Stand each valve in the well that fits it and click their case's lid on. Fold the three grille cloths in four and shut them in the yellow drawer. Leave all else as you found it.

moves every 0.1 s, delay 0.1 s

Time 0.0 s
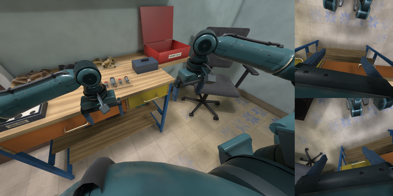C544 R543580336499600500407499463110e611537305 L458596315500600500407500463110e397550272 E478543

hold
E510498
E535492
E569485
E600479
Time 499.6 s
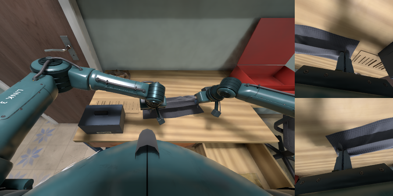C549 R570615344492590543401499484002e626552268 L505614330497592539401501490002e433546311 E500549

hold
hold
hold
R502500499497500498500 L498501498
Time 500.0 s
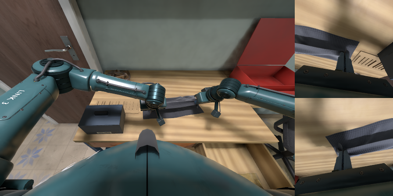C549 R572616342492590542401499484002e628553266 L506616329496592539401501489002e435547310 E500549

R502500497494500498500 L498503497
R501501495489501497500 L497505496
R502502494485501496500 L496506495
R503502494483500496500 L496507495
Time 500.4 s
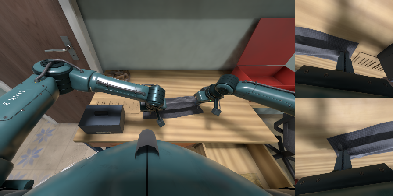C549 R572616340495596528401499484002e626553270 L506617327497592539401501489002e435548310 E500549

R504502494482500496500e490498518 L497507495500500501500
R506502494482500496500e489496519 L499508496
R507503494483500496500e488499518 L500508498
R508504495483500496500 L500509499
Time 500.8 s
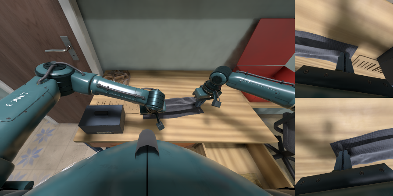C549 R573618337498600503401499484002e621553278 L506620326497592539401501490002e436550309 E500549

R508504496482500496500 L501509499
R509505496482500495500 L501509499
R508506496484500495500 L501509500
R506507496488500496500 L501509501
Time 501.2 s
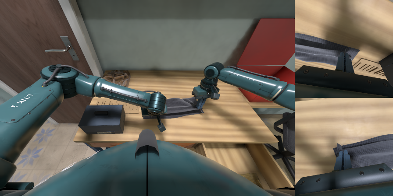C549 R575620335502597477401499484002e614555286 L508624326497592539401501490002e438552309 E500549

R505508497493500497500 L500508501
R504507498496500498500 L499507500
R503505499 L498505500
R502503500 L498503500
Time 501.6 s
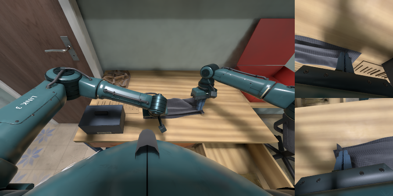C549 R575623334504595470401499485002e612556288 L509626326497592539401501490002e439553309 E500549

hold
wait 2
R502499501501500499500
R501497502
R500493504503499500500
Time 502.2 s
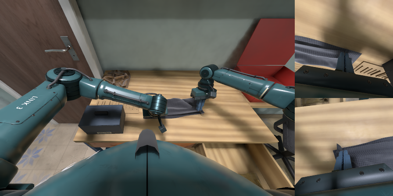C549 R575623334504596471401499485002e611556288 L509626326497592539401501490002e439554309 E500549

R499490506504498500500
R498489508504498500500
R497488508504499500500
R497489509504499500500
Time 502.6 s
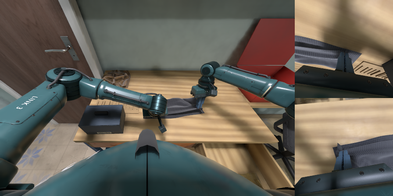C549 R574619337503597476402499483002e612555288 L509626326496592539401501490002e439554309 E500549

R497490510505499500500
R497492512505498500500
R497494513504498500500
R497496515504498500500
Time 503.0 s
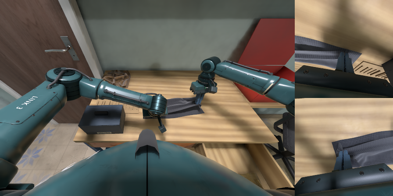C549 R572615341503598482402500481002e611553289 L509626326496592539401500489002e439554309 E500549

R497497516504498501500
R497497515504499501500 L499501499
R498498513504499500500
R500502508503499500500
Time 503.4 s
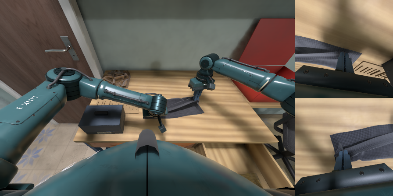C549 R571614347502599487402499479002e609553291 L509626326496592539401501489002e439554309 E500549

R502506503502499500500
R504510498
R506511496e505501495
R506512494e506501494
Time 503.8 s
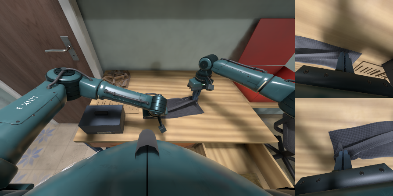C549 R571617348502599489403499478002e609555290 L509626326496592539401501489002e439554309 E500549

R505511493e505502495
R505511492
R504510493
R504508495
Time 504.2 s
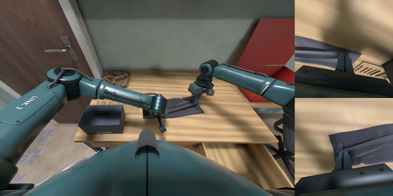C549 R573622345502599490403499478002e611556288 L509626326496592539401501489002e439554309 E500549

R503505497
hold
hold
hold
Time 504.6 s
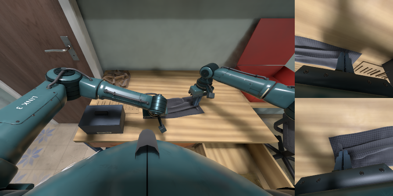C549 R573624344502599490403499478002e612556287 L509626326496592539401501489002e439554309 E500549

R503500500501500499510
R503500501501500499512
R503500501
R502500500500500500507
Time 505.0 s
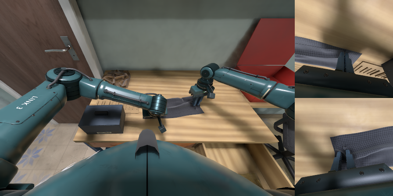C549 R574624344502600490403500478014e612556287 L508626326496592539401500489002e439554309 E500549

R502500500
R502500500500500500507
R502500501
R502500501500500500507
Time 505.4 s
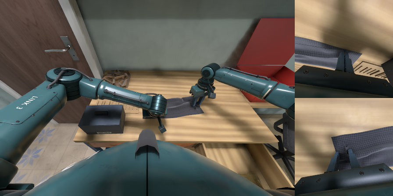C549 R575624344502599490402500478028e612556287 L508626326496592539401500489002e439554309 E500549

hold
R501500500
hold
R501500500
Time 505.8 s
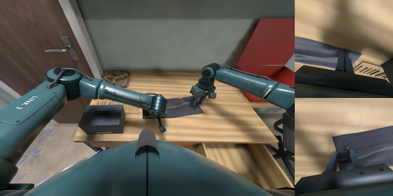C549 R576624344502600490402500478036e613556287 L508626326496592539401500489002e439554309 E500549

hold
hold
L500502500
L500504500
hold
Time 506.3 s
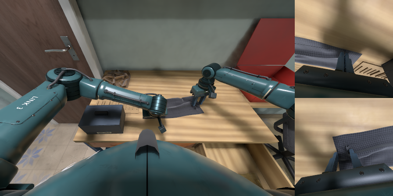C549 R576624344502600490402500478036e613556287 L508627326496592539401500489002e439554309 E500549

hold
hold
L498500500500500500510
L497500500500500500508
L497500500
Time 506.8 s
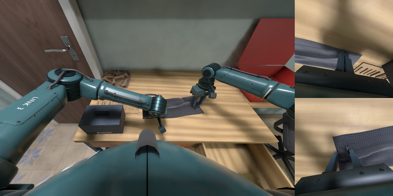C549 R576624344502600490402500478036e613556287 L508627326496592539401500489011e438554309 E500549

L498500500500500500504
L497500500
L497500500500500500508
L497500500
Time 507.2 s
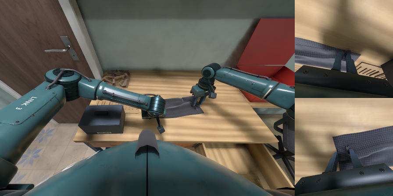C549 R576624344502600490402500478036e613556287 L507627326496592539401500489019e437554309 E500549

L497500500500500500505
L497500500
L497500500500500500505
L497500500
